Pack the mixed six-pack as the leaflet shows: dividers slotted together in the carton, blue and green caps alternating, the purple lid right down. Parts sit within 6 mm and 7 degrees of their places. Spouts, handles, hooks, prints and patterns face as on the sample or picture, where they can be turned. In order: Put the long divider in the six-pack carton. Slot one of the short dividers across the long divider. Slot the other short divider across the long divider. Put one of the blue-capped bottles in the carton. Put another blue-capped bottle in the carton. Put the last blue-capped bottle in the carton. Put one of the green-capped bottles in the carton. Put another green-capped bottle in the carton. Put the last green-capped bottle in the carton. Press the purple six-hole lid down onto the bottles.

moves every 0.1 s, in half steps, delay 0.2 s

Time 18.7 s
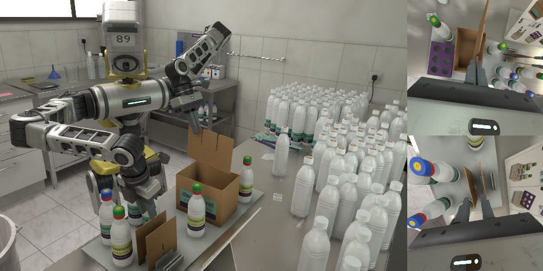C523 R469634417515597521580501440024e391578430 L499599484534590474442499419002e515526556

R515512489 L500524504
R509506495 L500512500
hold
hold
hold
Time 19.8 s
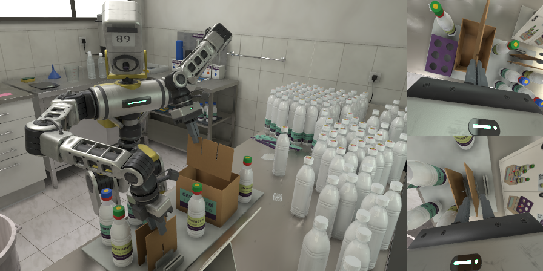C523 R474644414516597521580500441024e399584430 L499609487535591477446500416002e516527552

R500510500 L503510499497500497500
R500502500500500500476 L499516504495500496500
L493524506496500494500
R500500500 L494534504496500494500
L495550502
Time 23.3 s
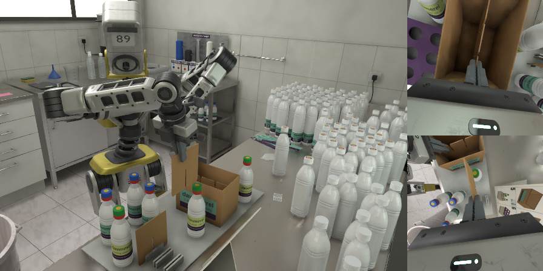C523 R490600438515597520581500442002e411563437 L498647487539588474446499416002e519546527

R559502586502498501500
R559502586501496498500
R555504584
R552506576500498500500
R538522556
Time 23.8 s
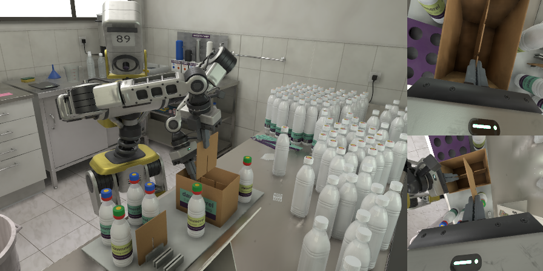C523 R506600462514597522583500445002e426561445 L498647487539588474446499416002e519546527

R522540532e517510511
R508538512
R501524503
R498512499
hold
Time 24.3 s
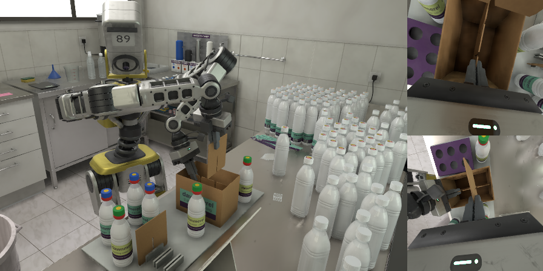C523 R513608473514597522584500445002e435563451 L498647487539588474446500416002e519546527

hold
hold
R501508498
R499516497
R498524499
R500528500
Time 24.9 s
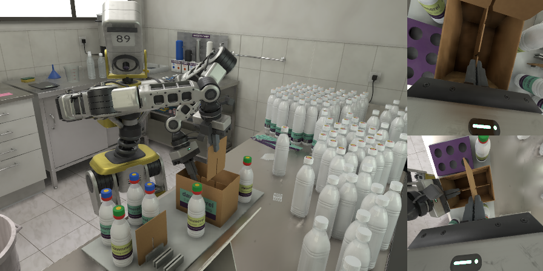C523 R513610473514597522584500445002e434564450 L498647487539588474446499416002e519546527

R500528500
R500528500
R500530500
R500536500
R500544500
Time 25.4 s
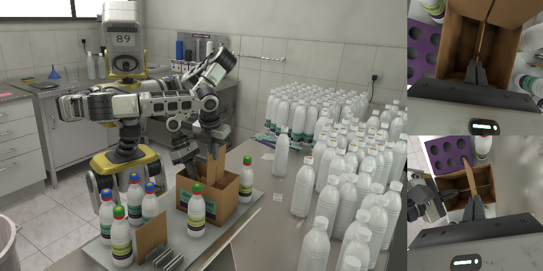C523 R513617473514597522584500445002e434568449 L498647487539588474446499416002e519546527

R500556500
R500562500
R500564500
R500564500
R502562501
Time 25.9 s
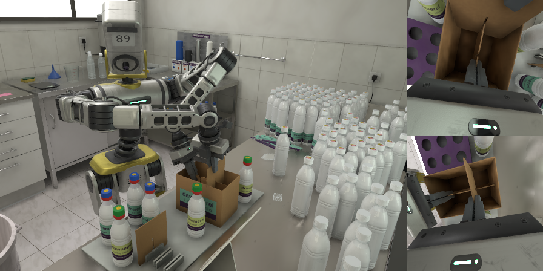C523 R513630473514597522584500445002e434574447 L498647487539588474446499416002e519546527

R502556501
R500550500
R500540500
R500528500
R502522501
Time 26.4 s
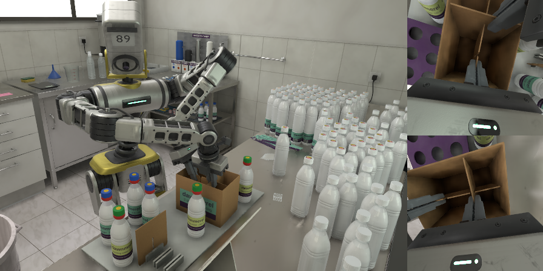C523 R513644473514597522584500445002e435581447 L498647487539588474446499416002e519546527

R502518501
R502512501
hold
hold
R500500500
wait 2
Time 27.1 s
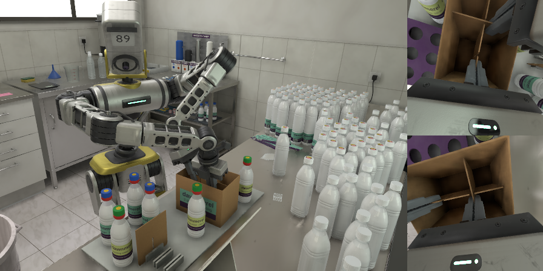C523 R513647473514597522584500445002e435583447 L498647487539588474446500416002e519546527

hold
R503500499500500500514 L500502500500500500514
hold
hold
hold
R499498502 L500494500
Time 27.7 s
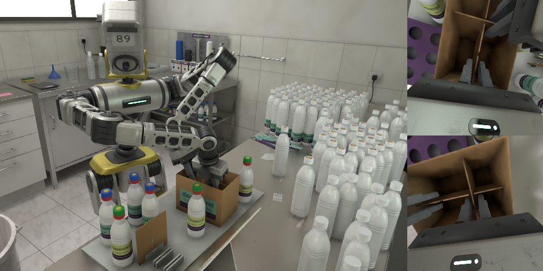C523 R513647472514597522584500445016e435583447 L498647487539588474446500416016e519546527

R499490502 L500482500
R500470500 L500464500
R500438500 L500438500
R498414499 L502416501502502501500
R493402495 L507404503502504501500e506450573
